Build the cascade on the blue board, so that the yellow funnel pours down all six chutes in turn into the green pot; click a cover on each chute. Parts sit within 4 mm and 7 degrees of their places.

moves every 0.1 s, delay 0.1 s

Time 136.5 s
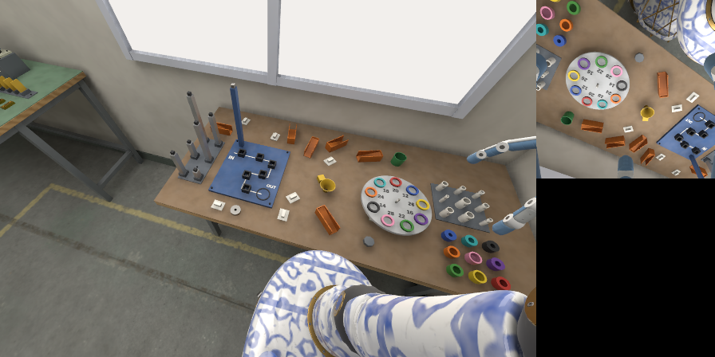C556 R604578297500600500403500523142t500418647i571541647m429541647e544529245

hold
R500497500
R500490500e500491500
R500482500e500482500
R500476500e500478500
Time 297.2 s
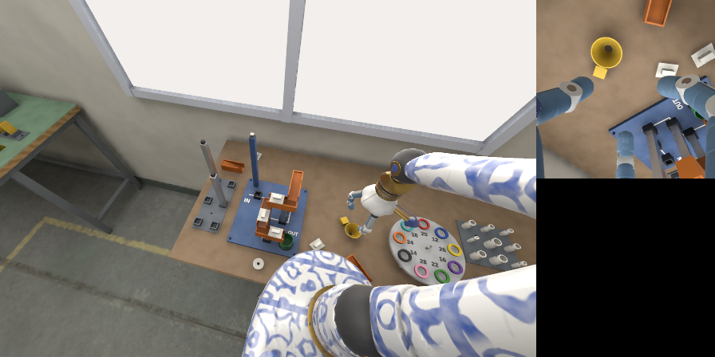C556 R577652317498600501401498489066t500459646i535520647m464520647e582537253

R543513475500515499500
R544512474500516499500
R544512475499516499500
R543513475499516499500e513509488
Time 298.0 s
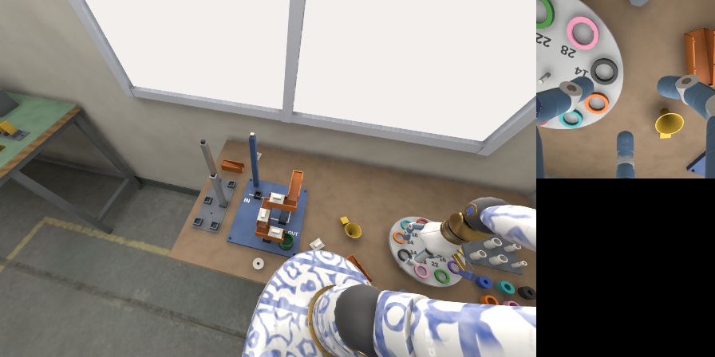C556 R615663295498600501406498535066t500459646i535520647m464520647e593544240

R544513475499516499500
R543512476499515499500
R540511477499514499500
R535510480499512499500
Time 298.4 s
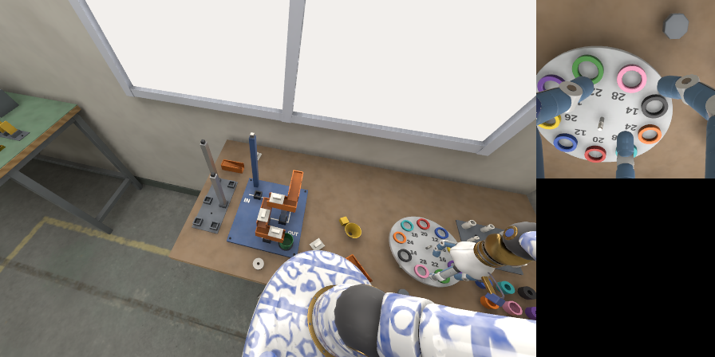C556 R632668286499600501416499554066t500459646i535520647m464520647e598549236

R529508484499510499500
R522506488499508499500
R514504493500505499500
R506502497500502499500
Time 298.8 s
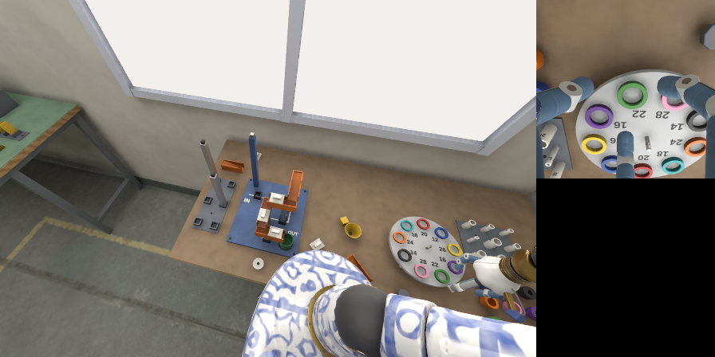C556 R645671278499600500425499566066t500459646i535520647m464520647e603555234

hold
hold
hold
hold
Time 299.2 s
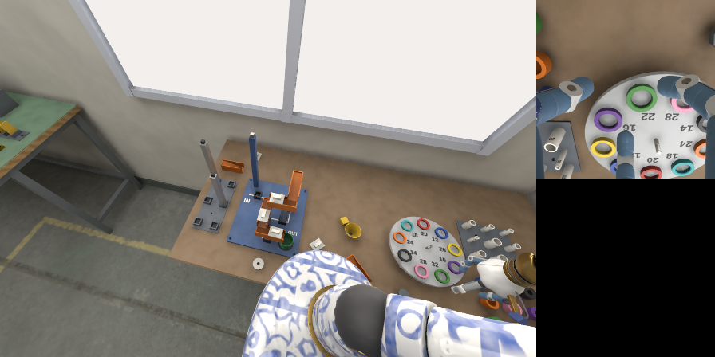C556 R646672277500600500426500568066t500459646i535520647m464520647e604555234

B500501500
B500505500
B499512500
B499518500
B498524500
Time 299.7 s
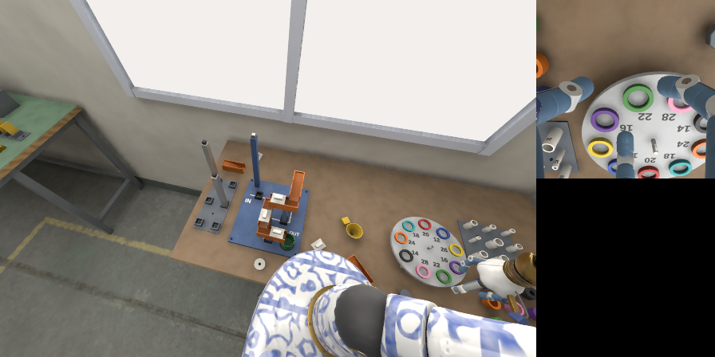C556 R646672277500600500426500568066t500459646i535520647m464520647e603555234

B498529500
B498534500
B498539500
B497544500
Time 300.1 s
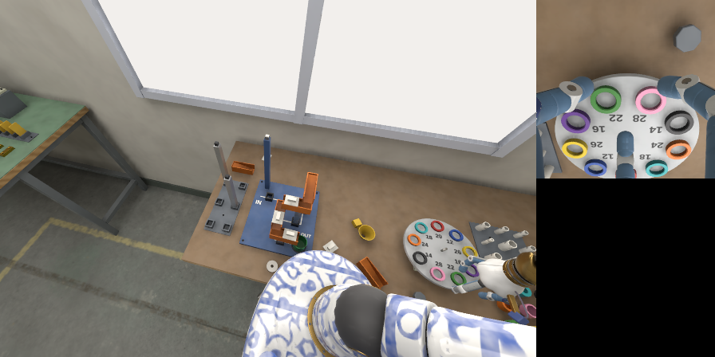C555 R646672278500600500426500568066t500459646i535520647m464520647e604555234

B497547500
B496550500
B496552500
B496554500
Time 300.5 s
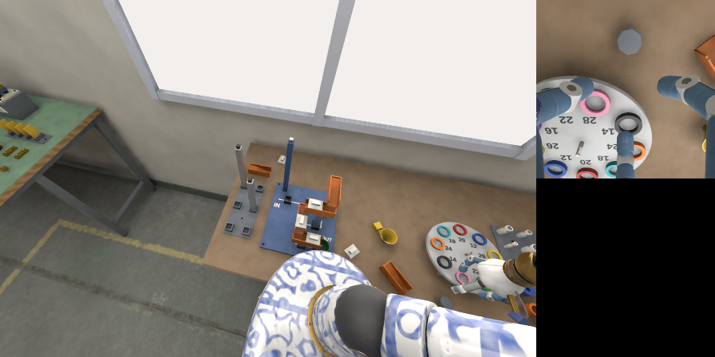C556 R646672277500600500426500568066t500459646i535520647m464520647e601555234

B497555499
B497555499
B496556500
B496555500
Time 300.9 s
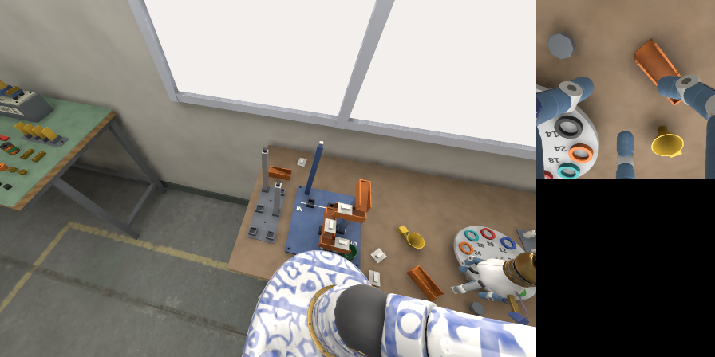C556 R646672277500600500426500568066t500459646i535520647m464520647e601555234

B497553500
B497551500
B497548500
B497544500
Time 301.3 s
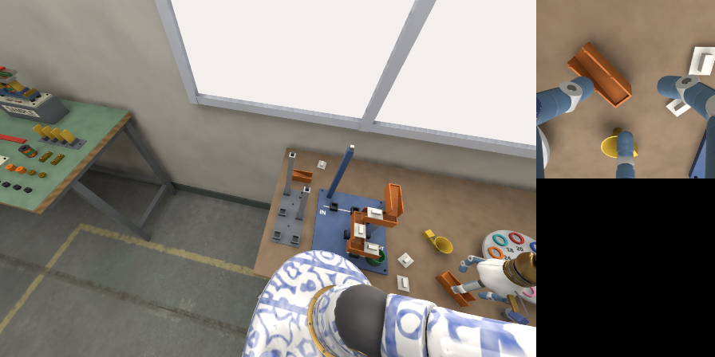C556 R646672277500600500426500568066t500459646i535520647m464520647e601555234

R501500500 B497540500
B497535500
B498530500
B499526500
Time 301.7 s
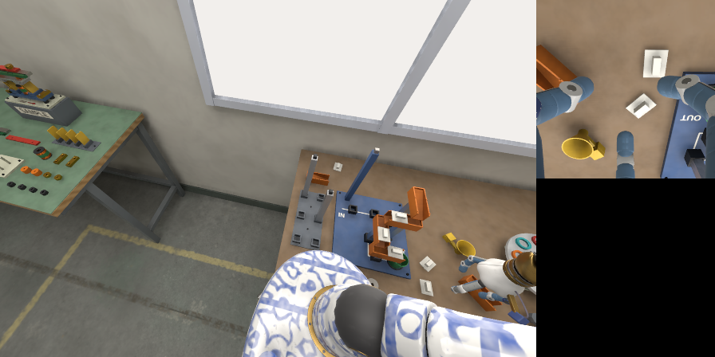C556 R646672277500600500426500568066t500459646i535520647m464520647e604555234

B499520500
B499514500
B499507500
hold
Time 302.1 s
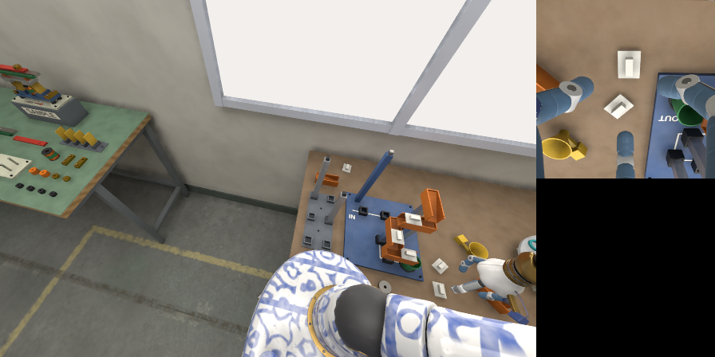C556 R646672278500600500426500568066t500459646i535520647m464520647e604555234

hold
R500510500t500502500i498499500m502499500
R499520501t500508500i493496500m507496500
R499526501t500512500i489494500m511494500
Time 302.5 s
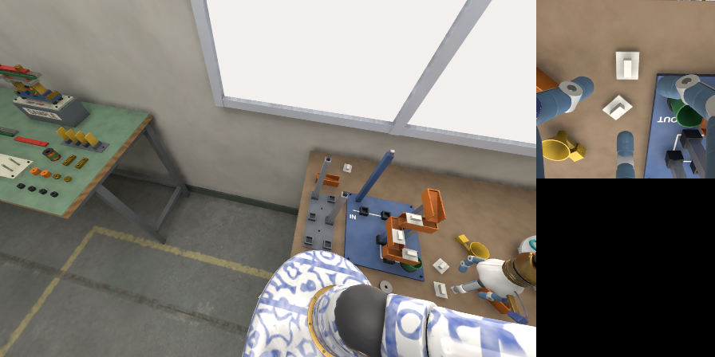C556 R646674278500600500426500568065t500460646i535520647m464520647e605556234

R500527500t500512500i489494500m511494500
R500523500t500512500i489494500m511494500
R500517500t500502499i497498499m504498499
R499509500t500506498i492496497m508495497
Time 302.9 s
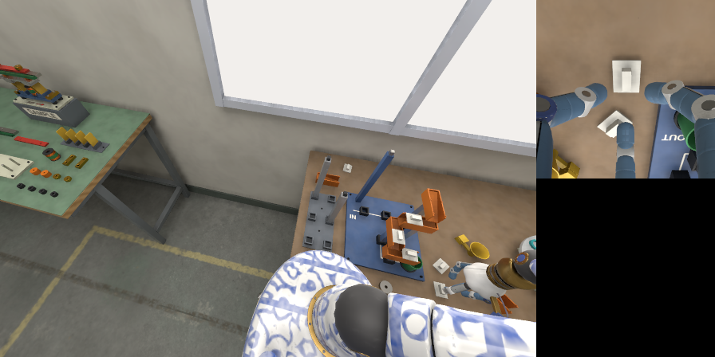C556 R646686278499600500426499568034t500476647i522512647m478513647e611563237

R499503500t500503500i497498500m504498500
R500500500t500502500i497499500m503499500
Rt500504499i495497498m505497498
R500501501t500499500i501501500m499500500
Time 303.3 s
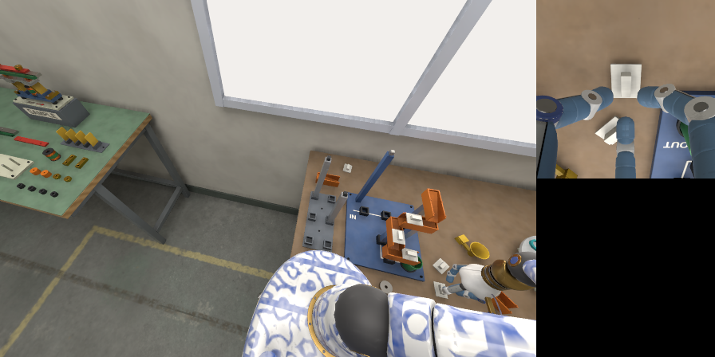C556 R646687278500600500426500568026t500478646i518510646m482511646e612563237

R501507503t500502500i498499499m503498499
R501514505t500499502i502501502m498501502
R501517504500501500500t500501500i499499500m501500500
R500517501t500499500i502501501m498501501
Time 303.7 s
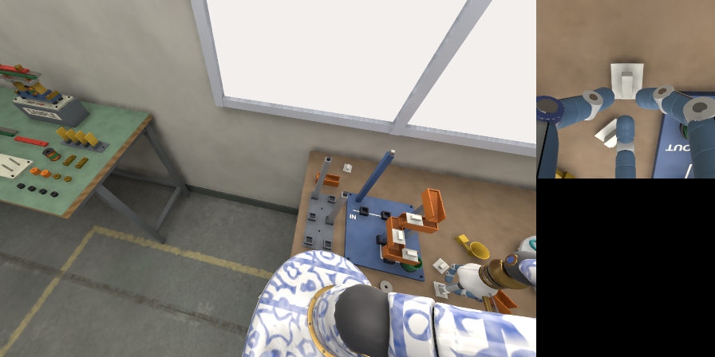C556 R646690279500600500426499568023t500480646i517510645m484509645e613565238

R500514500t500499500i501501501
R500510500t500499501
R500505500
R500502500
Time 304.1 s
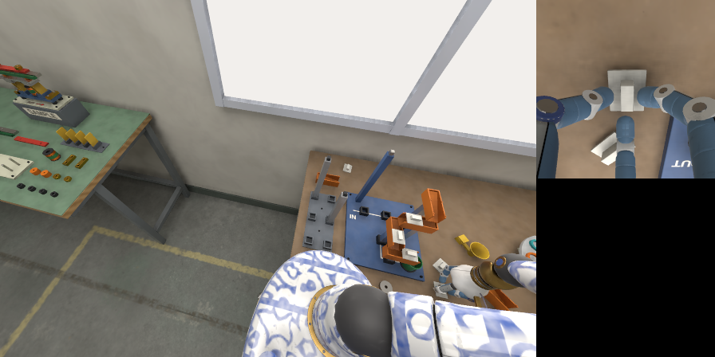C556 R646697279499600500427499569026t500479647i518511647m482510646e616569240

hold
hold
Rt500503500i497498500m502499501
Rt500506500i496497500m507496501
Ri495497500m504498500
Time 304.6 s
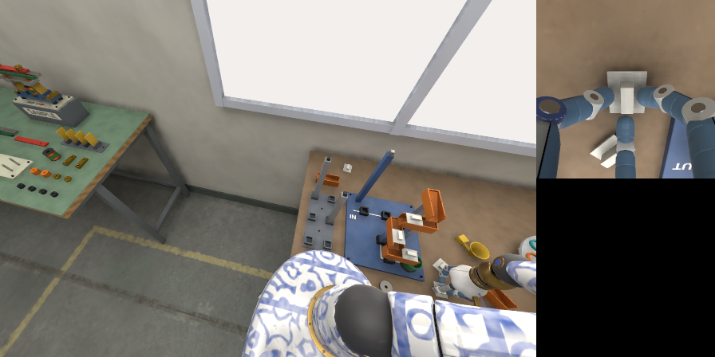C556 R646697279500600500427500568021t500482647i516509647m484509647e617569241

Rt500506500i495497500m506497500
Rt500505500i495497500
Rt500502499i497498498m504498498
Rt500505496i493496495m507496495
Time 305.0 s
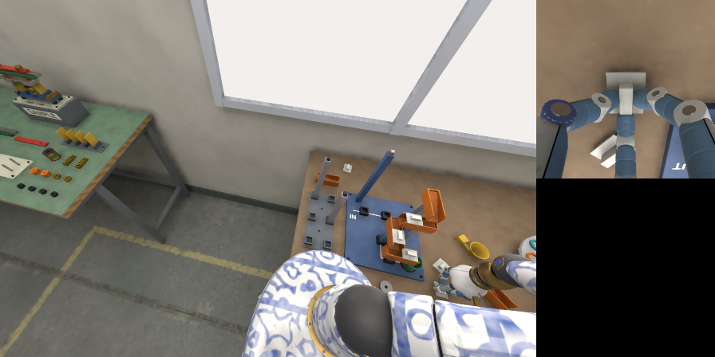C556 R646697279500600500427500568013t500486648i513508648m488507648e617569241

Rt500506496i492495494m509495494
Ri492496496m507496496
hold
Ri493496497
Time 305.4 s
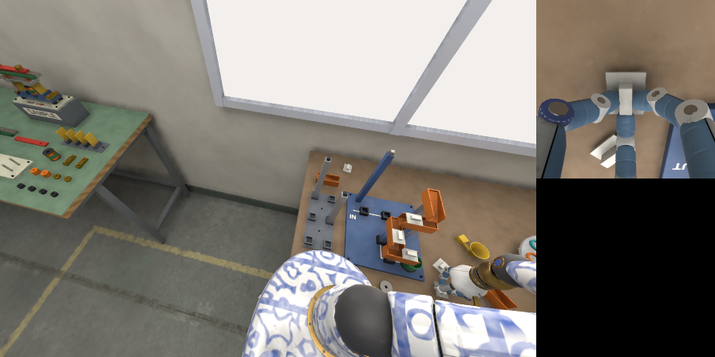C556 R646697279500600500427500568011t500486646i512507646m489506646e617569241

hold
R499498500
R500489503
R500480506e493490495
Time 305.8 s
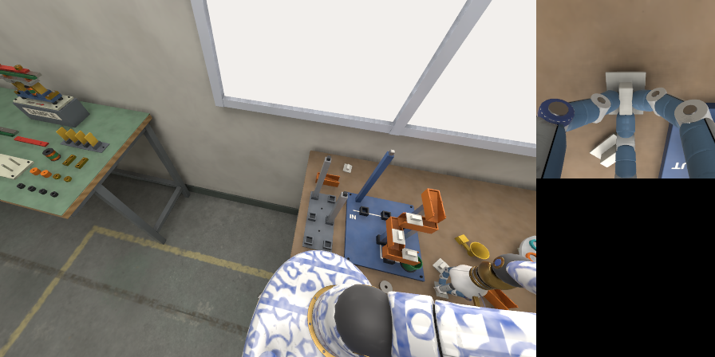C556 R646696279500600500427500568011t500486646i512507646m489506646e616569241

R500473514
R501469521
R500466528
R500463531
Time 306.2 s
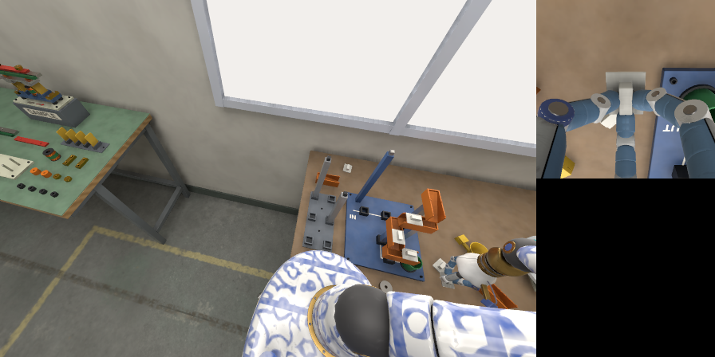C556 R646684286500600500427500568011t500486646i512507646m489506646e613563241

R501461533
R501461533
R499461533
R499461533e493492511
